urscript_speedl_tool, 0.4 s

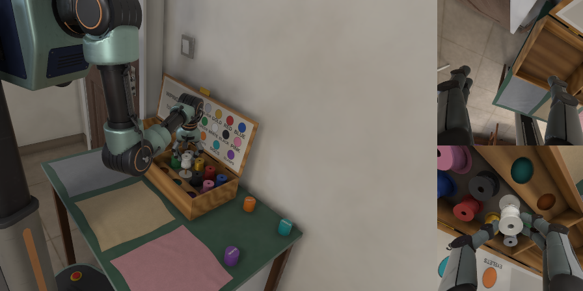R -46 608 938, 0 98 17, -100 0 1, 31, tips 0 -25 145, 12 24 146, -12 23 147. L -387 478 1246, 0 100 0, 91 0 -42, 126, tips 0 75 145, 12 -74 147, -12 -74 147. Base. Camera 736, 6 50 86, 99 -13 0

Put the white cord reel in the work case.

speedl(in_tool([0.001, -0.002, 0.008, 0.00, 0.00, 0.00]), a=5) # right
rq_move(222) # right
set_thumb([0.000, 0.000, 0.000]) # right
set_index([0.000, 0.000, 0.000]) # right
set_middle([0.000, 0.000, 0.000]) # right
speedl(in_tool([0.000, 0.000, 0.000, 0.00, 0.00, 0.00]), a=5) # left
rq_move(0) # left
set_thumb([0.000, 0.000, 0.000]) # left
set_index([0.000, 0.000, 0.000]) # left
set_middle([0.000, 0.000, 0.000]) # left
set_base([0.000, 0.000, 0.000])
